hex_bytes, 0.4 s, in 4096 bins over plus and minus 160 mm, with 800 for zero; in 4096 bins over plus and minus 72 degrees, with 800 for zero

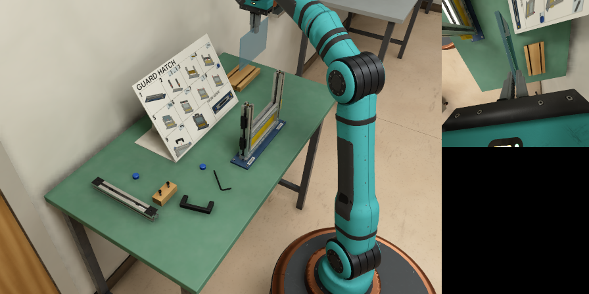R 125 679 1365, 0 100 0, -84 0 54, 5. Camera 977, 0 68 73, 100 0 0

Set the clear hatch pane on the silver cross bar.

C1654F592800800800FFF
